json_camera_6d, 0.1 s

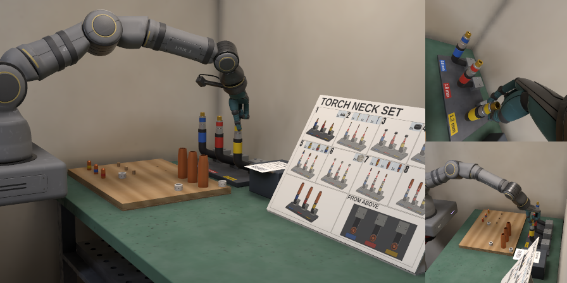R 72 -42 1545, 0 99 16, 48 -14 87, 3, tips 5 27 105, 22 48 106, 6 37 59. Base. Camera 396, 1 -98 -18
{"arm": {"position": [0.072, -0.042, 1.545], "rotation": [-0.877, -0.077, 0.475, 0.481, -0.137, 0.866], "gripper": 0.003, "thumb": [0.005, 0.027, 0.105], "index": [0.022, 0.048, 0.106], "middle": [0.006, 0.037, 0.059]}, "base": [0.000, 0.000, 0.000]}

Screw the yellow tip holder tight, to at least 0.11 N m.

{"arm": {"position": [0.071, -0.042, 1.545], "rotation": [-0.877, -0.077, 0.475, 0.481, -0.136, 0.866], "gripper": 0.000, "thumb": [0.015, 0.036, 0.103], "index": [0.017, 0.038, 0.101], "middle": [0.006, 0.037, 0.058]}, "base": [0.000, 0.000, 0.000]}
